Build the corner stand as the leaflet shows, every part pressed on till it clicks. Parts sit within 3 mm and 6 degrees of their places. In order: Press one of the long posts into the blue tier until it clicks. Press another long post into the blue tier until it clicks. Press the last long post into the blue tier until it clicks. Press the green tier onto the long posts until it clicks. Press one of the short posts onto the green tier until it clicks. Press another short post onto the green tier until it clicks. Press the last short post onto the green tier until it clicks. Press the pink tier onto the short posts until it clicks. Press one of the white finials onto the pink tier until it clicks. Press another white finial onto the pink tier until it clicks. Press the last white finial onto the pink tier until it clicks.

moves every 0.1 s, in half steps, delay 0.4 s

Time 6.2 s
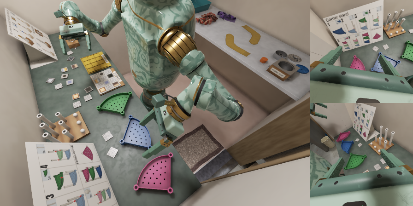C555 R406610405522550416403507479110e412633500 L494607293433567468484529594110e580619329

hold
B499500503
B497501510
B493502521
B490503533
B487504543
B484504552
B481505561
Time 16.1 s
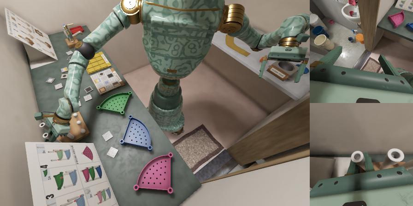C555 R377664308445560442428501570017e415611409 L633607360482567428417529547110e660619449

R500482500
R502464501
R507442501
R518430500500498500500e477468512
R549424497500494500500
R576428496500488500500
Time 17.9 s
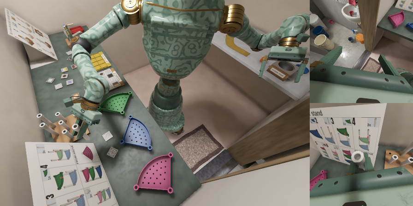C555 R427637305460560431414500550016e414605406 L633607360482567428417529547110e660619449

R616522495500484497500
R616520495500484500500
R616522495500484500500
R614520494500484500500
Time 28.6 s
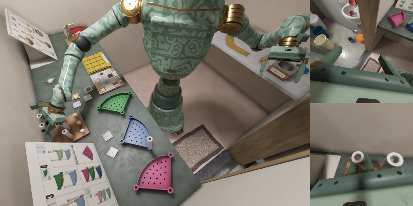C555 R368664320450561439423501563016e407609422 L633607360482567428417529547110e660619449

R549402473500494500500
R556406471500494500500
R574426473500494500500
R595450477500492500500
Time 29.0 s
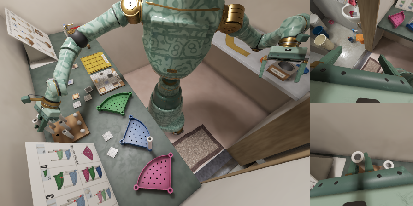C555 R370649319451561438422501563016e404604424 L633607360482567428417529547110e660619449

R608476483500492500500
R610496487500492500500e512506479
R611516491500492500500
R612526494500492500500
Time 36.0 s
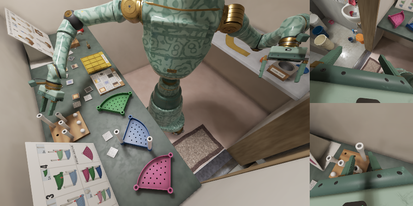C555 R365655342468561428409501541040e397594447 L633607360482567428417529547110e660619449

R487530466
R483536457
R482534459
R486526467
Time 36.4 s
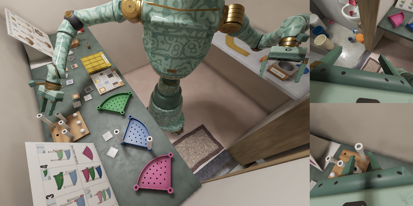C555 R365655342468561428409501542040e397594446 L633607360482567428417529547110e660619449

R491518477
hold
R497502497
R499500502
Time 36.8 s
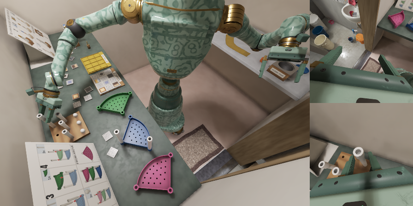C555 R362662334468562428409501542040e399601438 L633607360482567428417529547110e660619449

hold
R500500500499500502460
hold
R500498500500500500500
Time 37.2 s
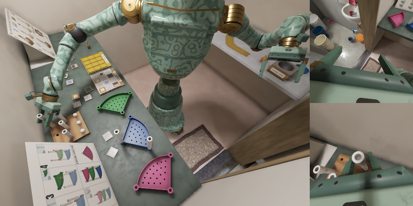C555 R360664331468561428409501542040e401603434 L633607360482567428417529547110e660619449

hold
hold
hold
R502484501
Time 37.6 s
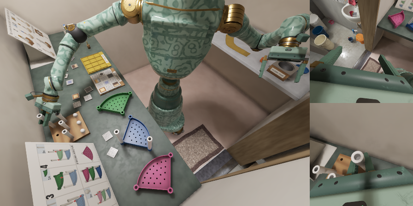C555 R360665331467561428409500542017e401604434 L633607360482567428417529547110e660619449

R502464501
R504440501
R511424499
R529410496500502500500
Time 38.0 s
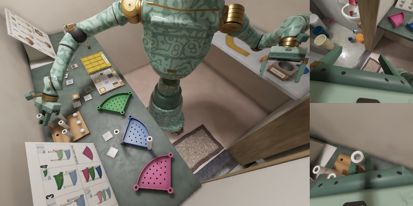C555 R360664331467561428409501542016e401604434 L633607360482567428417529547110e660619449

R546402494
R558400493500504500500
R566408495
R584430500500504500500
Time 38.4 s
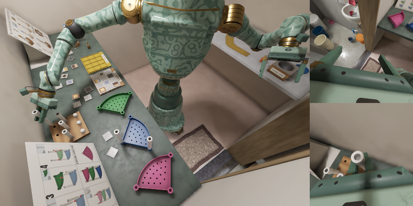C555 R361654331467561428409501542016e399598437 L633607360482567428417529547110e660619449

R601454506500504500500
R610478511500504500500
R614496517500504500500
R614510520501504498500e504510483
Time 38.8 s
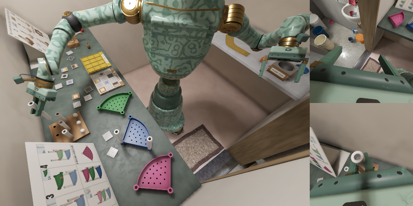C555 R373634330466561429410501544016e397592441 L633607360482567428417529547110e660619449

R614520520501504498500e507518472
R613528521500504500500e511528465
R613534521500504500500
R610534521500504500500
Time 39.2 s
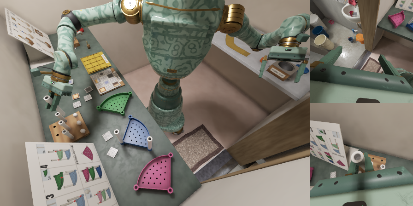C555 R394628332463561430411500546016e397592441 L633607360482567428417529547110e660619449

R609536523501504498500
R606538523501504498500
R607536522500504500500
R609538523500504500500
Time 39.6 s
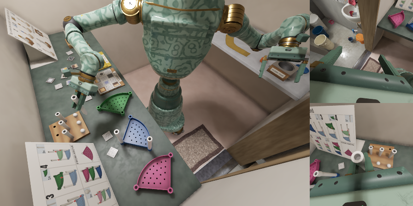C555 R417633336461561431413500549016e399597434 L633607360482567428417529547110e660619449

R606536523500504500500
R599534522500504500500
R588534519500504500500
R562540513e552546478
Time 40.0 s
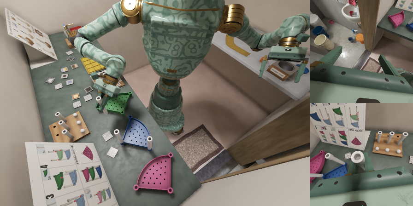C555 R440641341459562433414500551016e406609423 L633607360482567428417529547110e660619449

R535544508e528524492
R510530503e510508498
R502512501500500500500e503502500
hold
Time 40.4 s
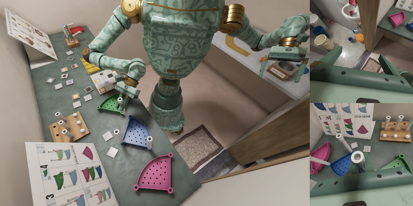C555 R461649345458562434416500554016e420624414 L633607360482567428417529547110e660619449

hold
hold
R499502502
R499506502
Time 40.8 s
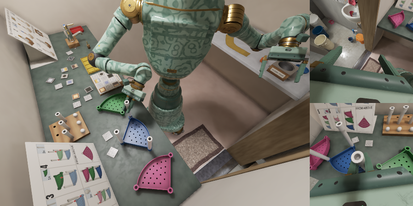C555 R465655346457562434416499554016e423627413 L633607360482567428417529547110e660619449

R499512502
R500514500
R500518500
R500520500
R500522503
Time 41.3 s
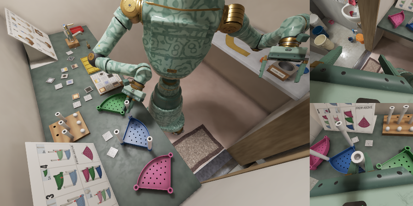C555 R465656346457562434416499554016e423627413 L633607360482567428417529547110e660619449

R500522503
R500526503
R500528500
hold
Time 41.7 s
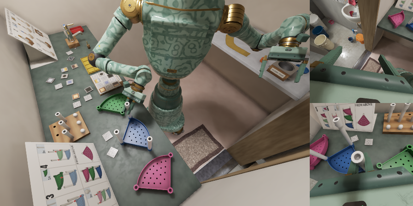C555 R465660346457562434416499554016e423627413 L633607360482567428417529547110e660619449

hold
hold
R500510500
R500498500
